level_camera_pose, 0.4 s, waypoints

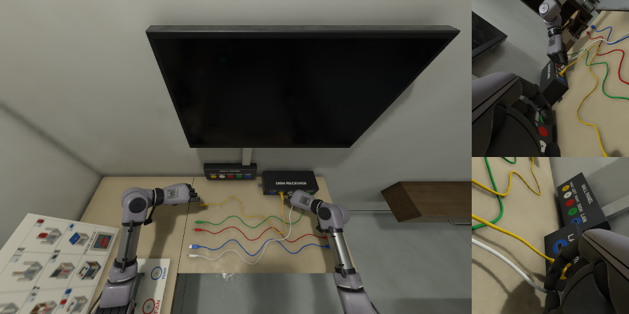R 282 780 275, 0 91 42, -91 -18 38, 0, tips 14 39 108, 21 53 110, 5 45 62, -12 44 55, -28 40 51. L -190 666 244, 27 91 31, -95 30 -8, 10, tips 16 -29 108, 22 -64 109, 5 -43 74, -11 -40 66, -27 -38 59. Base. Head 0 55. Camera 809, 0 82 57, 100 0 0
R571695319500591542409482538000t500500500i500500500m500500500r500500500l500500500 L453667311527591531405530492010t500500500i500500500m500500500r500500500l500500500 B500500500 E500500

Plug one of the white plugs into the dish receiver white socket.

R571695320500590544409481538000t503510495i499489493m500500501l500499501 L452666311526591531405530491009t500501500r500500501 B499500500
